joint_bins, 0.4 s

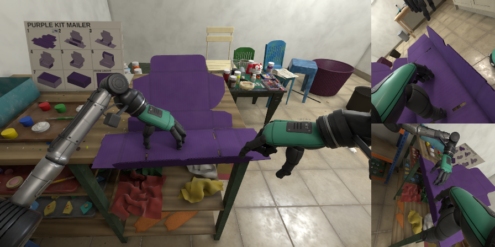R joints 26 31 7 129 73 -97 -26, 440 -186 882, 8 15 -99, 48 86 17, 50, tips 16 2 125, 15 91 126, 6 44 74, -10 40 66, -21 39 60. L joints 62 18 -32 82 71 -93 -52, 563 52 816, 0 -1 -100, 0 100 -1, 79, tips 15 1 124, 21 -93 125, 3 -93 124, -12 -95 122, -28 -96 107. Torso joints 156. Base. Head -2 26. Camera 197 -3 1205, 77 -3 -64, -3 -100 1

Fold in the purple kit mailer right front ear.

135 146 112 92 146 129 82 135 127 128 128 128 128 128 128 128 128 128 128 128 128 128 128 128 128 128 128 128 128 128 208 128 128 128 128 128 128 128 128 128 128 128 128 128 128 128 128 128 128 128 128 128
